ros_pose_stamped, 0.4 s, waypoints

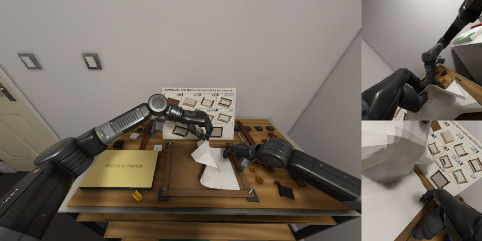R 476 -244 36, 2 1 -100, 93 37 2, 70, tips 14 4 124, 24 89 126, 7 89 126, -10 40 66, -22 39 60. L 479 -104 201, -7 -50 -87, 12 86 -50, 0, tips 15 -35 123, 22 -46 123, 6 -44 123, -10 -43 56, -22 -41 51. Base. Head 0 30. Camera 136 -2 530, 81 0 -59, 0 -100 0
right_pose: {position: {x: 0.4764, y: -0.2437, z: 0.0362}, orientation: {x: 0.559, y: 0.829, z: 0.010, w: 0.005}}
right_gripper: {position: 0.0699}
right_thumb: {thumb_x: 0.0138, thumb_y: 0.0041, thumb_z: 0.1244}
right_index: {index_x: 0.0237, index_y: 0.0888, index_z: 0.1256}
right_middle: {middle_x: 0.0066, middle_y: 0.0892, middle_z: 0.1257}
right_ring: {ring_x: -0.0099, ring_y: 0.0401, ring_z: 0.0659}
right_little: {little_x: -0.0216, little_y: 0.0395, little_z: 0.0595}
left_pose: {position: {x: 0.4794, y: -0.1040, z: 0.2007}, orientation: {x: -0.066, y: -0.964, z: 0.258, w: 0.016}}
left_gripper: {position: 0.0000}
left_thumb: {thumb_x: 0.0152, thumb_y: -0.0349, thumb_z: 0.1229}
left_index: {index_x: 0.0216, index_y: -0.0455, index_z: 0.1229}
left_middle: {middle_x: 0.0058, middle_y: -0.0436, middle_z: 0.1229}
left_ring: {ring_x: -0.0103, ring_y: -0.0428, ring_z: 0.0562}
left_little: {little_x: -0.0218, little_y: -0.0414, little_z: 0.0507}
base: {forward: 0.0000, left: 0.0000, turn_left: 0.000}
head: {pan: -0.002, tilt: 0.523}

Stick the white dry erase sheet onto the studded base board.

right_pose: {position: {x: 0.4748, y: -0.2541, z: 0.0629}, orientation: {x: 0.554, y: 0.833, z: 0.006, w: 0.006}}
right_gripper: {position: 0.0695}
right_thumb: {thumb_x: 0.0150, thumb_y: 0.0041, thumb_z: 0.1245}
right_index: {index_x: 0.0237, index_y: 0.0890, index_z: 0.1256}
right_middle: {middle_x: 0.0062, middle_y: 0.0893, middle_z: 0.1261}
right_ring: {ring_x: -0.0097, ring_y: 0.0401, ring_z: 0.0662}
right_little: {little_x: -0.0211, little_y: 0.0397, little_z: 0.0597}
left_pose: {position: {x: 0.4795, y: -0.1081, z: 0.2053}, orientation: {x: -0.066, y: -0.964, z: 0.258, w: 0.016}}
left_thumb: {thumb_x: 0.0168, thumb_y: -0.0659, thumb_z: 0.1083}
left_index: {index_x: 0.0175, index_y: -0.0297, index_z: 0.1131}
left_middle: {middle_x: 0.0029, middle_y: -0.0259, middle_z: 0.1090}
left_ring: {ring_x: -0.0104, ring_y: -0.0430, ring_z: 0.0561}
left_little: {little_x: -0.0214, little_y: -0.0413, little_z: 0.0507}
head: {pan: -0.003, tilt: 0.522}
